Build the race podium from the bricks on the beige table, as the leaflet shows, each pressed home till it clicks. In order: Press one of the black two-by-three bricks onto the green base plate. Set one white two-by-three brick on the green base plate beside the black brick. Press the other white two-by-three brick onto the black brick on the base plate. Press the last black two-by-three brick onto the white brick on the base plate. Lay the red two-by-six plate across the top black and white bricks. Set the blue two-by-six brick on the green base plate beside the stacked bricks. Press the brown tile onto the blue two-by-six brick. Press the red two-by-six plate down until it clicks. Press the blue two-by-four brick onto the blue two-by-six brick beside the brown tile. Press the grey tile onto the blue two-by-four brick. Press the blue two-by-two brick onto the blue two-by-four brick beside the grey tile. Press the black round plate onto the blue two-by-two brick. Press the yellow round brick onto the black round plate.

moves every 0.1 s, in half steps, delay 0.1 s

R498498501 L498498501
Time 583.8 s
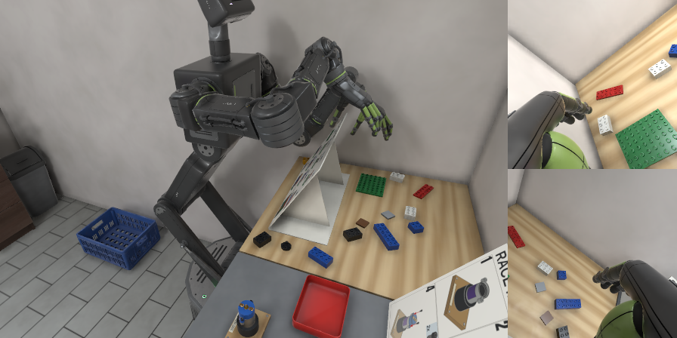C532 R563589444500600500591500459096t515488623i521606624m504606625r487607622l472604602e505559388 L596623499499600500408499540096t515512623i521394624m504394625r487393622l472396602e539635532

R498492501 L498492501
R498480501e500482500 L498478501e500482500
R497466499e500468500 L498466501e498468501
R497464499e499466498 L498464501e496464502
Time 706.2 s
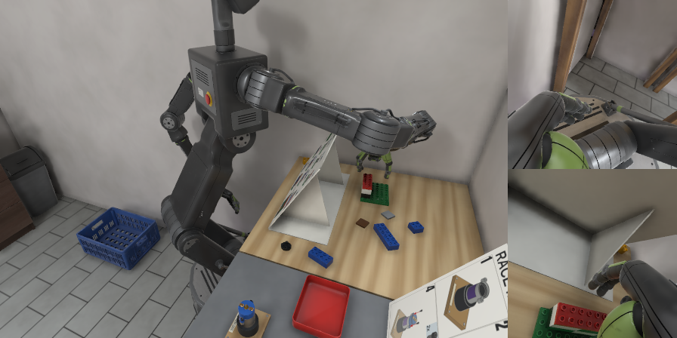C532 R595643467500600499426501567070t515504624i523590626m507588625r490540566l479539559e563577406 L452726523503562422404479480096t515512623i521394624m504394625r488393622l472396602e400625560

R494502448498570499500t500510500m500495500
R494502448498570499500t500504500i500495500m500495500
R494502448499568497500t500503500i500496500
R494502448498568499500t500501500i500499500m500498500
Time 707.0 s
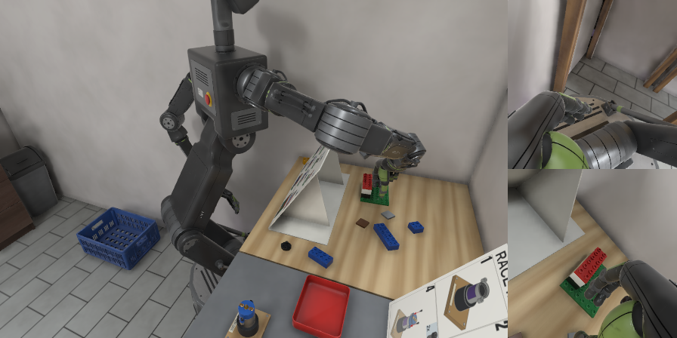C532 R593645443499600497520503598037t515521624i523575626m507573625r490541565l479539559e536562384 L452726523503562422404479480096t515512623i521394624m504394625r488393622l472396602e399625560

R496502449497566501500e454464484
R499502453499564502500e468464493
R497504456499558502500e482458500
R497502461497556501500e487458503
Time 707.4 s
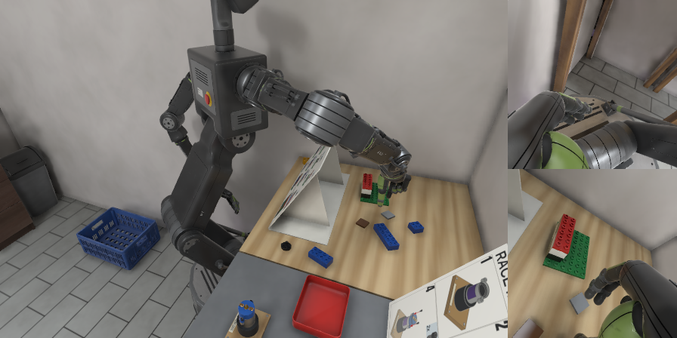C532 R592645432497600497565504576043t515518624i523576626m507576625r490540566l478539560e527555380 L452727523503562422404479480096t515512623i521394624m504394625r488393622l472396602e400625560

R497500465497552501500e483476498
R497500465500550500500e470504492
R498508459500554500500e464522487
R498524454499560502500e477528488
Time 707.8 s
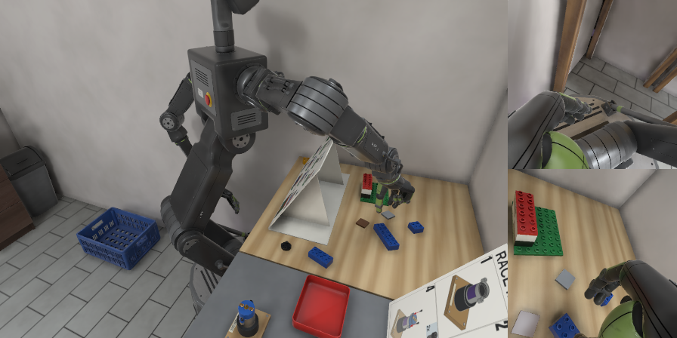C532 R591646423496600498589505546043t515518624i523576626m507576625r490540566l478539560e523550380 L452726523503562422404479480096t515512623i521394624m504394625r488393622l472396602e399625561

R502536465497548501500
R502544483498526499500
R501534498498510499500
hold
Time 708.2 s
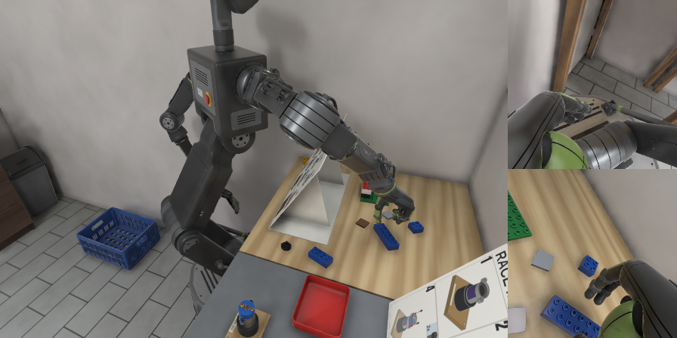C532 R590653416494600500599506515043t515518624i523576626m507576625r490540566l478539560e521556378 L452726523503562422404479480096t515512623i521394624m504394625r488393622l472396602e400625560

hold
hold
R505520498500502500500
R509542495500504500500
